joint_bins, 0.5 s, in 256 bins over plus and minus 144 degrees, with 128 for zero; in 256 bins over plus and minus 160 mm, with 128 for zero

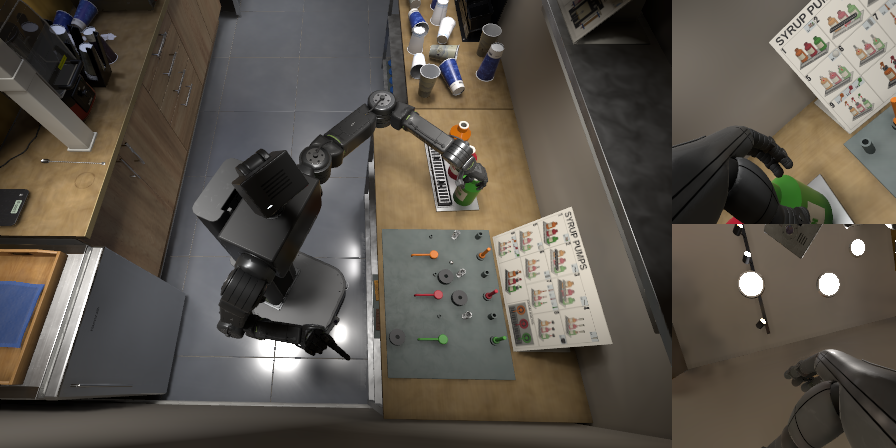R joints -20 14 -2 138 28 50 -29, 353 -244 372, 80 -18 57, -57 3 82, 81, tips 13 -10 103, 18 89 104, 3 90 105, -11 90 102, -24 88 86. L joints 86 77 -84 98 61 -67 52, 546 456 208, 0 0 -100, -90 -44 0, 39, tips 13 -14 104, 20 -65 105, 5 -65 105, -8 -34 56, -18 -33 50. Torso joints 771. Base. Camera 396 -308 1275, -19 37 -91, 91 42 -1

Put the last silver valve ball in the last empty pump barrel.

128 128 128 128 128 128 128 255 128 128 128 128 128 128 128 128 128 128 128 128 128 128 128 126 117 125 131 121 125 141 123 128 128 128 128 128 128 128 128 128 128 128 128 128 128 128 128 128 128 128
